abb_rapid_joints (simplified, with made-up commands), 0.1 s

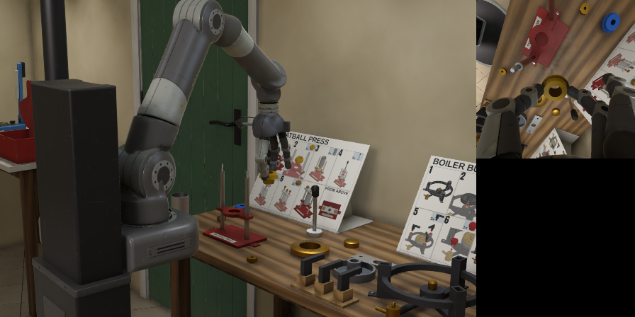R joints -16 27 5 93 -21 68 -27, 605 195 215, 3 2 -100, 87 49 4, 42, tips 0 -34 175, 30 95 176, 0 31 178, -30 95 176. Torso joints 718. Base. Camera -641 -1216 654, 61 76 -21, 78 -62 0
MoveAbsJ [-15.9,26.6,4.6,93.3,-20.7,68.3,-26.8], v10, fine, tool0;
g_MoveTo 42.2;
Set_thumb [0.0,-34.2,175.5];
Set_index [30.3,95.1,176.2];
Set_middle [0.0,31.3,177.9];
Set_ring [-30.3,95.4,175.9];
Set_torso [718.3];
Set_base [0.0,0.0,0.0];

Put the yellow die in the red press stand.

MoveAbsJ [-19.6,22.4,3.5,93.2,-21.9,73.9,-18.0], v400, fine, tool0;
g_MoveTo 27.5;
Set_thumb [0.0,-21.1,171.7];
Set_index [30.3,95.8,175.8];
Set_middle [0.0,10.9,171.8];
Set_ring [-30.3,95.8,175.8];
Set_base [0.1,0.0,0.0];
